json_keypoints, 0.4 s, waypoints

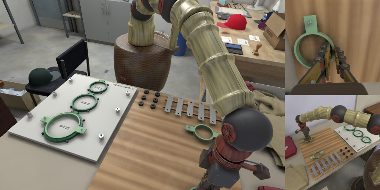R 549 655 41, 0 0 -100, -94 -35 0, 10. Base. Camera 832 615 559, -62 -45 -64, -61 79 4
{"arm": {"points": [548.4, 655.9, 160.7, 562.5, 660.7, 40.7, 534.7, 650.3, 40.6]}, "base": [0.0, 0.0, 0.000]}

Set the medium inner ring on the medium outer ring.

{"arm": {"points": [541.1, 590.9, 202.3, 551.0, 594.2, 82.4, 531.9, 587.0, 82.3]}, "base": [0.1, 0.0, 0.000]}
